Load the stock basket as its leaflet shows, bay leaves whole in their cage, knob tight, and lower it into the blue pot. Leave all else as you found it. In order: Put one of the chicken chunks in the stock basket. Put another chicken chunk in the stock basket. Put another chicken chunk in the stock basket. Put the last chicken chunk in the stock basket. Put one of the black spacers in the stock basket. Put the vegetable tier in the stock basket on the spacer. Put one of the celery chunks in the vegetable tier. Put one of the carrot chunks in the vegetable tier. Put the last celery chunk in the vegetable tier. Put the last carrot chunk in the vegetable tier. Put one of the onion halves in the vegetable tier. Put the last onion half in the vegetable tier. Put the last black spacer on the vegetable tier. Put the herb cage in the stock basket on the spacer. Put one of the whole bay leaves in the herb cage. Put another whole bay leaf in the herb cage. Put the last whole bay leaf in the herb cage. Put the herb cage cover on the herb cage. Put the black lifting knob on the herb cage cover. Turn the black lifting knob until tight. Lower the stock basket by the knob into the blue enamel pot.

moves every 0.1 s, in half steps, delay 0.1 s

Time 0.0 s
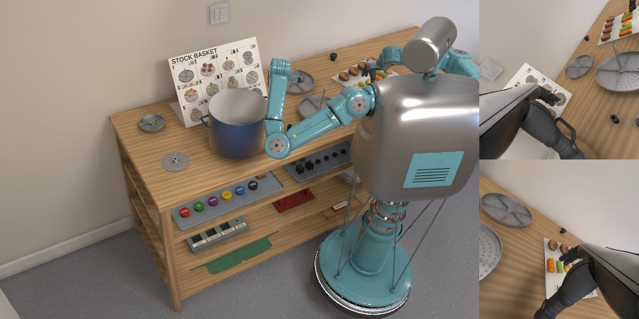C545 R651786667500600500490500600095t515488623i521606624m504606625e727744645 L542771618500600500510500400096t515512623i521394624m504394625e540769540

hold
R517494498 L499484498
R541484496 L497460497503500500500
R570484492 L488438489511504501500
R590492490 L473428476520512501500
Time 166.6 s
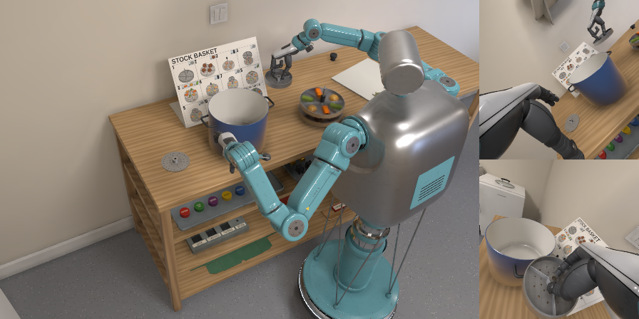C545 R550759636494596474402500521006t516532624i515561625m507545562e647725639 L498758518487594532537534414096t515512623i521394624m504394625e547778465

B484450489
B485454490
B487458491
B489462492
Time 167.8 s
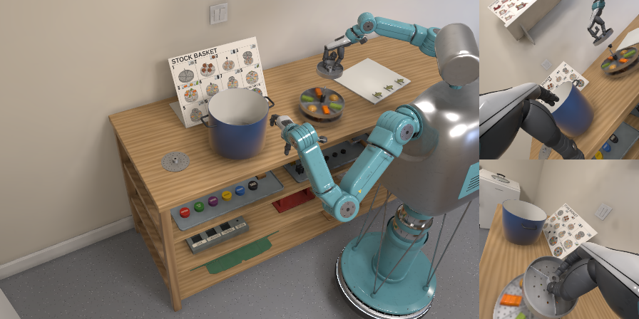C545 R602759653493596475404500527006t516532624i515561625m507545562e699725650 L542758539489594532531534411096t515512623i521394624m504394625e588778483

hold
hold
hold
hold
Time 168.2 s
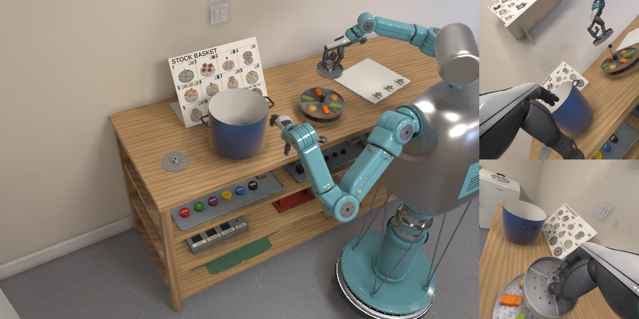C545 R601759653493596475404500527006t514532624i515561625m507545562e699725650 L541758539489594532531534411096t515512623i521394624m504394625e588778483

hold
R497518497
R496538495
R495554494
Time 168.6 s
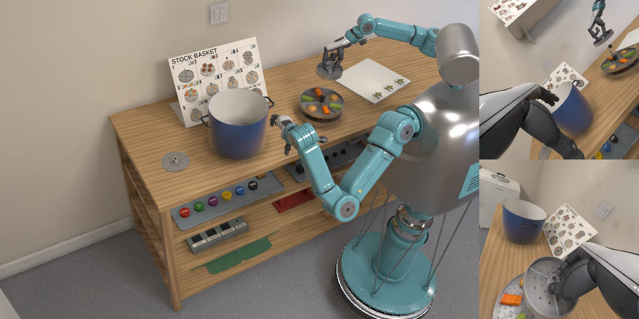C545 R601761653493597475404500527006t514532624i515561625m507545562e699725650 L541758539489594532531534411096t515512623i521394624m504394625e588778483

R495556494500498500500t504528489
R496550493
R499538496
R500522497
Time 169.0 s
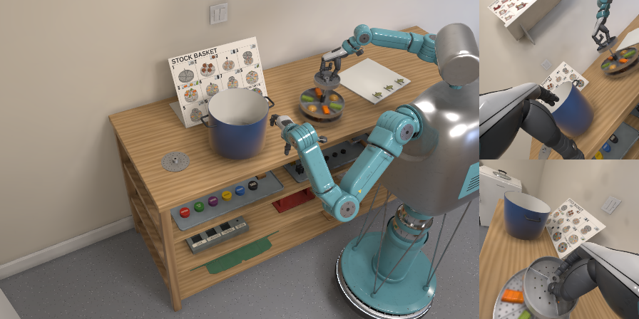C545 R600772652493596475403500526006t514532624i515561625m507545562e698732650 L541758539489594532531534411096t515512623i521394624m504394625e588778483

hold
hold
hold
R498504504498500501500
R498510507495500504500
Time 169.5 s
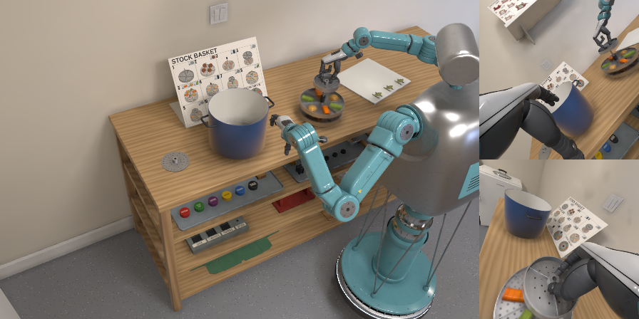C545 R600774652493596475404500526006t515532624i515561625m507545562e699733650 L541758539489594532531534411096t515512623i521394624m504394625e588778483

R498512504
R498510501
R499508498
R500510500
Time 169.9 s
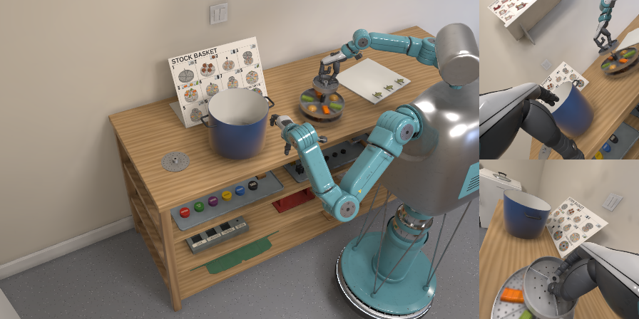C545 R600777652492596473404499526006t515532624i515561625m507545562e699735650 L541758539489594532531534411096t515512623i521394624m504394625e588778483

R500512500t505528488
R500514500
hold
R500502500
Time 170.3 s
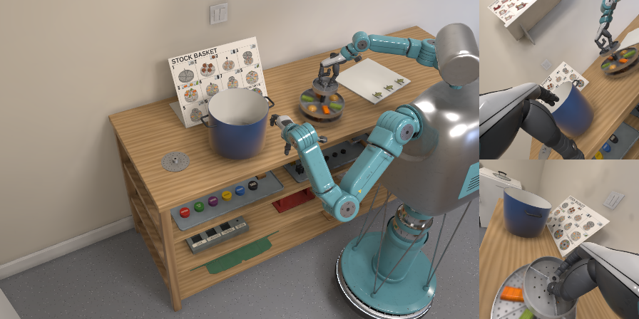C545 R600779652492596473404499526006t516532624i515561625m507545562e699737650 L541758540489594532531534411096t515512623i521394624m504394625e588778483

hold
hold
R500510500t502522492i504477491
R500518500t502518494i503481493
R500514500t502515495i503484494
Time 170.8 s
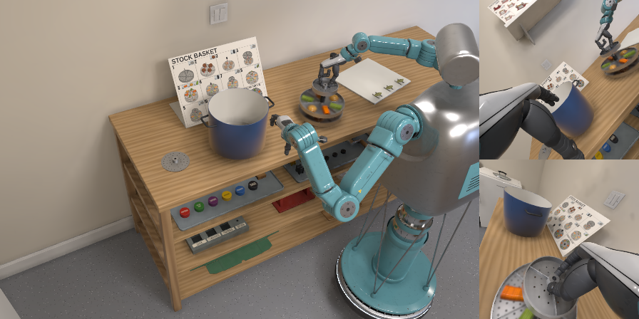C545 R600780652491596473404499526006t516531624i515561625m507545562e699737650 L542758539489594532531534411096t515512623i521394624m504394625e588778483

Rt501513496i502486495
Rt501512497i502488496
Rt501511497i502489497
Rt501510497i502490497
